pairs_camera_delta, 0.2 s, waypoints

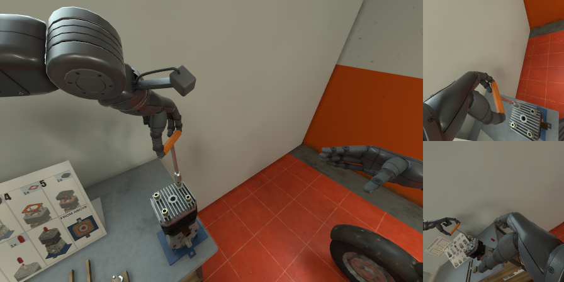R 303 60 363, -97 23 -1, -14 -55 82, 96, tips 15 -12 123, 21 106 124, 4 106 125, -13 107 122, -28 104 102. L -103 -1 379, 1 79 61, -18 60 -78, 68, tips 15 -5 125, 24 -98 125, 6 -78 124, -10 -43 56, -22 -41 51. Base. Camera 639, 0 -80 -61

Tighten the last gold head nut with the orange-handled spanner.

R: position x=+0 y=+0 z=+0 thumb thumb_x=+0 thumb_y=+0 thumb_z=+0 middle middle_x=+0 middle_y=+0 middle_z=+0 ring ring_x=+0 ring_y=+0 ring_z=+0 | L: position x=-1 y=+5 z=+0 rotation rx=+0.0 ry=-0.4 rz=-0.3 grip=-15 thumb thumb_x=+3 thumb_y=-24 thumb_z=-2 index index_x=-2 index_y=+22 index_z=+1 middle middle_x=+0 middle_y=+0 middle_z=+0 ring ring_x=+0 ring_y=+0 ring_z=+0 little little_x=+1 little_y=+1 little_z=+1 | base forward=+0 left=+0 turn_left=+0.0
